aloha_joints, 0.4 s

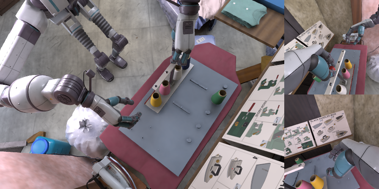R joints 96 73 -44 116 69 -55 83, 778 -312 1022, 30 66 -69, 91 -41 0, 39, tips 22 28 153, 34 87 154, 9 87 155. L joints 123 26 -56 94 79 -86 25, 778 -53 1099, -8 -10 -99, -75 66 -1, 10, tips 22 -43 153, 34 -73 155, 8 -74 154. Torso joints 276. Base. Camera 977 -396 1736, -28 20 -94, 74 67 -8
[2.151, 0.447, -0.982, 1.635, 1.384, -1.495, 0.445, 0.08, 0.022, -0.043, 0.153, 0.034, -0.073, 0.155, 0.008, -0.074, 0.154, 1.674, 1.275, -0.776, 2.028, 1.199, -0.964, 1.456, 0.32, 0.022, 0.028, 0.153, 0.034, 0.087, 0.154, 0.009, 0.087, 0.155, 0.276, 0.000, 0.000, 0.000]

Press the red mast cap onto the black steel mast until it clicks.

[2.142, 0.448, -0.983, 1.638, 1.384, -1.492, 0.443, 0.00, 0.025, -0.069, 0.143, 0.031, -0.060, 0.150, 0.008, -0.061, 0.148, 1.673, 1.275, -0.776, 2.028, 1.198, -0.964, 1.456, 0.33, 0.021, 0.028, 0.153, 0.034, 0.088, 0.154, 0.009, 0.088, 0.154, 0.276, 0.000, 0.000, 0.000]
